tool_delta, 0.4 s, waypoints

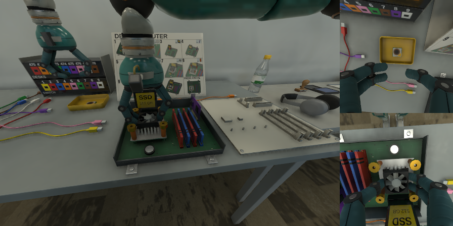R -59 172 247, 0 100 1, -99 0 -13, 43, tips 0 -30 144, 12 30 146, -12 30 146. L -337 111 408, -3 100 9, 98 1 20, 33, tips 0 26 130, 12 -24 131, -12 -25 131. Base. Head -8 33. Camera 236, 0 54 84, 100 0 0

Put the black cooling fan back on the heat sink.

R500500508501501500486t500535484i500471491m500471491 L502500500500500500499t500500500i500500500m500500500 B500500500
